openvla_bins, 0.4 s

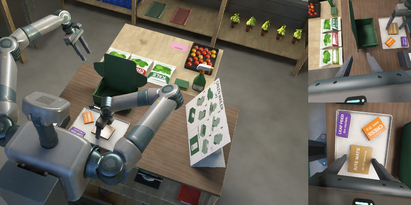R -291 155 1781, -23 55 81, 43 -69 59, 103. L -398 -279 1834, 36 69 63, -30 73 -62, 55. Base. Camera 1529, 7 -62 -78

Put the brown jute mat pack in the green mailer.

127 129 128 127 128 128 199 128 128 128 128 128 128 110 128 128 128
